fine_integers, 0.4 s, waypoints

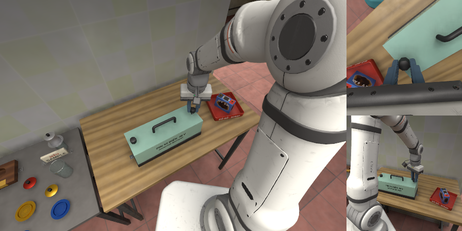R 434 140 895, 1 0 -100, -13 99 0, 22. Base. Head 8 53. Camera -2 161 1410, 60 9 -79, 14 -99 0
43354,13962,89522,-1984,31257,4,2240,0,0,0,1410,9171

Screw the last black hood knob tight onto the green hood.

43348,13947,89268,-1916,31254,14,0,-12,1,0,1387,9160
